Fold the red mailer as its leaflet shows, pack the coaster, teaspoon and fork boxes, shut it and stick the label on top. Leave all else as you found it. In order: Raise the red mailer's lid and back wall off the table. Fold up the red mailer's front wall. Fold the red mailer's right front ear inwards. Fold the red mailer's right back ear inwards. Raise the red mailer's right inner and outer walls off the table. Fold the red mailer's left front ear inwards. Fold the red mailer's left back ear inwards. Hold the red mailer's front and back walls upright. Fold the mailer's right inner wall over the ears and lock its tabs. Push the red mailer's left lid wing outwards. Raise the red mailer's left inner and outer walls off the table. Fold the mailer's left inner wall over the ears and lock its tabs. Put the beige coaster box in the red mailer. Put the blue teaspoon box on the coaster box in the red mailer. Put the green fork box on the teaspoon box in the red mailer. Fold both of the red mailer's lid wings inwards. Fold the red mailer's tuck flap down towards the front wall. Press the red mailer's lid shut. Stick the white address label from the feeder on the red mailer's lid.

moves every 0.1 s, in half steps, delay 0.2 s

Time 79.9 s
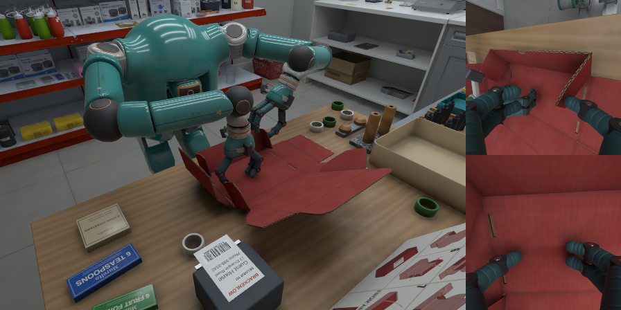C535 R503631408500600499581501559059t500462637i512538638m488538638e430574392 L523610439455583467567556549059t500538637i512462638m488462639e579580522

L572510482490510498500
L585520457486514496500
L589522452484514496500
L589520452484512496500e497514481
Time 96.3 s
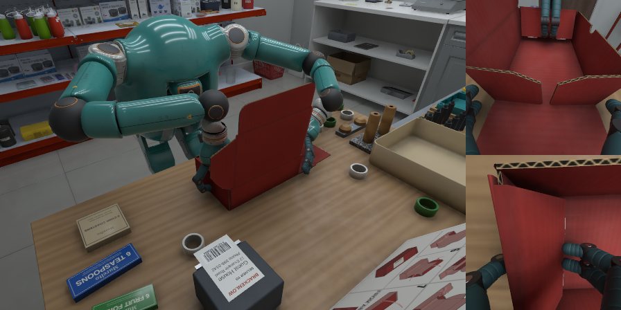C535 R488629400500600501581500559046t500468632i512531633m488531633e415571388 L537627431433556451441500581126t500593633i512408635m488408635e578590534

Rt500504498i500497498m500497499
Rt500504498i500496498m500497499
Rt500507497i500493497m500494497
Rt500508497i500492497m500493497
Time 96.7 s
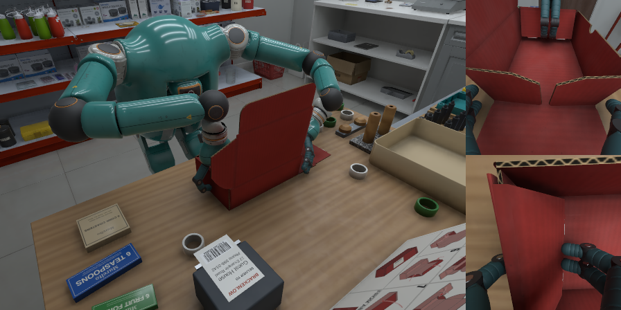C535 R488629400500600501581500559044t500469631i512530632m488530632e415571388 L537627431433556451441500581126t500593633i512408635m488408635e578590534

Rt500508497i500491497m500492497
Rt500506499i500491497m500492497
R500498500t500505500i500491497m500493497 L498500499m500501501
R500496500t500505500m500493497 L496500498t500495503i500504502m500505503
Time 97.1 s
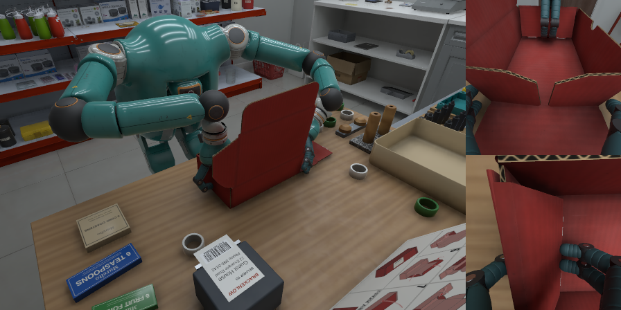C535 R488629400500600501581500559035t500475628i512527631m488527631e415571388 L537627431433556451441500581126t500593633i512408635m488408635e578590534

R500494500t500506499i500493498m500494498 L496500498t500499501i500501500m500502501
R500494500t500507499i500493498m500494499 Lt500493504i500506503m500506503
R500496500t500509497i500493498 Lt500488507i500511506m500509505
R500496500t500510496i500492497m500494499 Lt500487507m500509505
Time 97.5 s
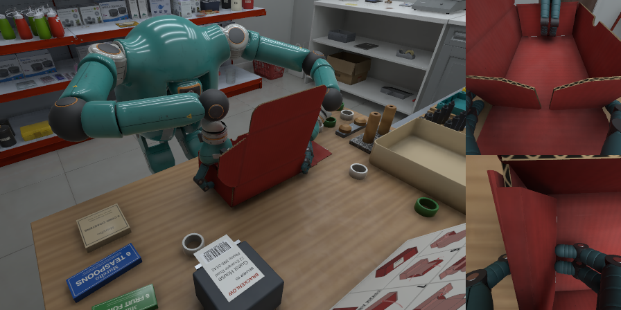C535 R488628400500600501581500559026t500478628i512521629m488520629e415571388 L536627431433556451441500581126t500592634i512408635m488411637e578590534

R500496500t500511495i500491497m500493498 Li500511506m500507503
R500496500t500512495i500490497m500492498 Lt500491505i500508504m500505502
Rt500512494i500490496 Lt500494504i500506504m500503502
R500498500t500513494i500489496m500491497 Lt500495503i500505503m500501501
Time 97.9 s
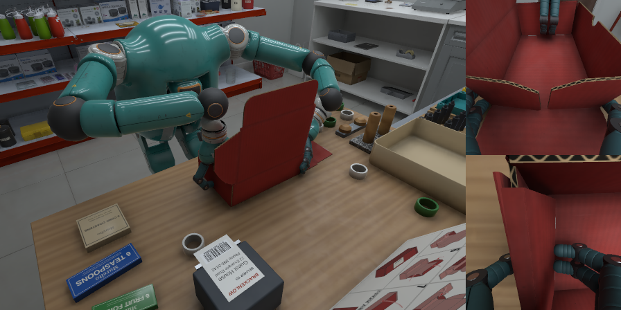C535 R488628399500600501581500559024t500479629i512520630m488519630e414571388 L536627431433556451441500581126t500589636i512411636m488417640e578590534

Rt500514493i500488495m500490496 Lt500496502i500504502
Lt500498501i500502501m500499499
Lt500499500i500501501m500498499
R501500503 Lt500500501i500501501
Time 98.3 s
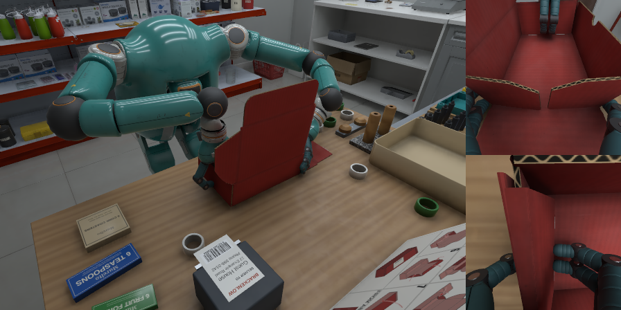C535 R488627399500600501581499559022t500480630i512519630m488518630e414570388 L536627431433556451441500581126t500589636i512411637m488416640e578590534

R501498503t500514493i500489495m500492497 Lt500499501i500503502
R501496503 Lt500497502i500505503m500501501
R502494501 Lt500497501i500503502m500501500
R502494501
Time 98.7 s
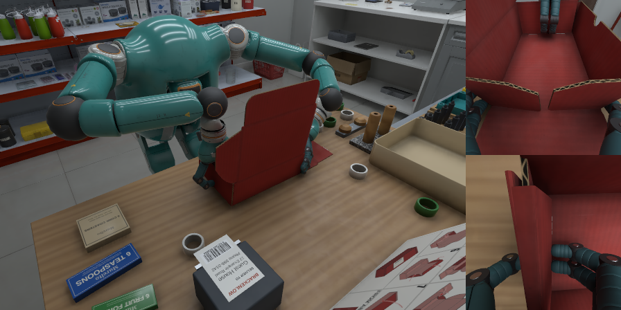C535 R488627399500600501581500559017t500482629i512516630m488516630e414570388 L536627431433556451441500581126t500591635i512410636m488414639e578590534

R504494502t500513493i500490495m500492497 Lt500499501m500499500
R503492503 Lt500497502i500505503m500501501
Lt500494504i500507504m500504502
Lm500503502
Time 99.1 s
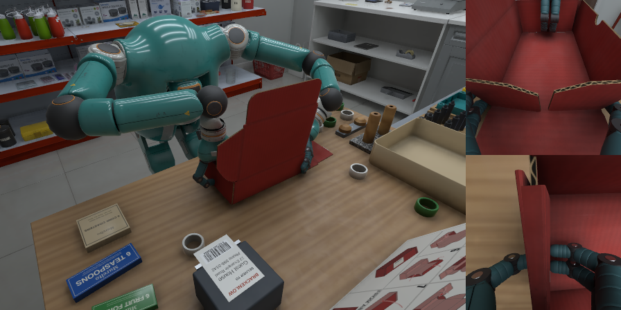C535 R488626399500600501581500559013t500484629i512515629m488514630e414570388 L537627431433556451441500581126t500591634i512409636m488414638e578590534

Lt500495503i500505503m500501501
Lt500496503
Lt500498502i500503502
R504498502 Lm500500499
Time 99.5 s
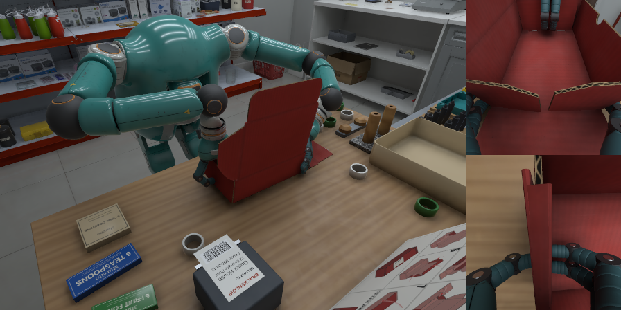C535 R488626399500600501581500559010t500485628i512513629m488512629e414570388 L537627431433556451441500581126t500591635i512410636m488415639e578590534

R502500501 Lt500498501i500502501m500499499
R498502499t500513494i500490496m500493498 Lt500498501
R498504499 Lm500498499
R500508500
R502514501497500503500t500512493i500490495m500492497
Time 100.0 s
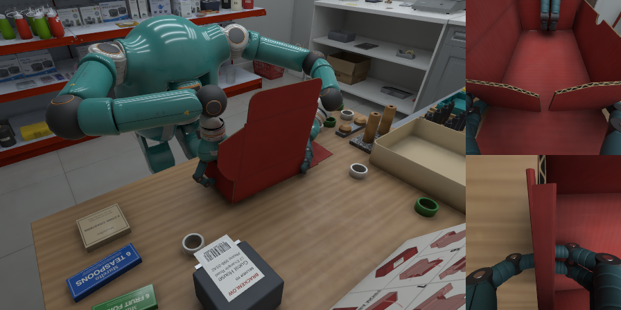C535 R487626399500600501581500559007t500487628i512512629m488511629e414570388 L537627431433556451441500581126t500592634i512409635m488414639e578590534

R502516501495500507500 Lt500497502i500503502m500501500
R502514501492500510500t500512493i500490495 Lm500501501
R501514503491500511500i500490496
R501512503491500511500 Lt500497502
